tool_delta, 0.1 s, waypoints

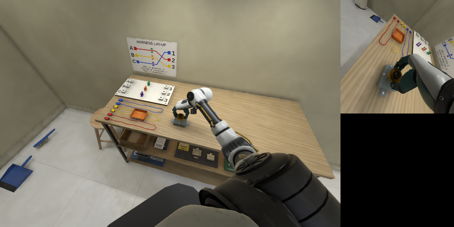R 65 647 545, 1 100 1, -92 1 38, 40, tips 14 19 124, 24 74 126, 6 75 126, -10 43 56, -22 42 51. Base. Head -31 48. Camera 713, 0 75 66, 100 0 0

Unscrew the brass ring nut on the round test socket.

R500500499499501468485t502520496i499488498m500488497r500501500l500500500 B500500500 E505501
